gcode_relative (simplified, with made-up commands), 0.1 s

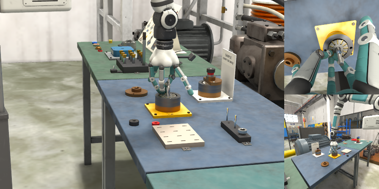R 521 -6 76, 0 0 -100, -96 -30 0, 3, tips 0 -9 147, 102 -33 138, 6 7 147, -7 7 148, -106 -34 135. Base. Camera -222 -1446 542, 40 87 -29, 91 -41 2

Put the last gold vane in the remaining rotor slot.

G91 G1 X0.0 Y0.0 Z0.0 A0.0 B0.0 C0.0 S0.4
M100 (thumb) 0.0 -0.8 1.1
M100 (middle) 1.8 1.3 1.7
M100 (ring) -2.0 1.4 1.7
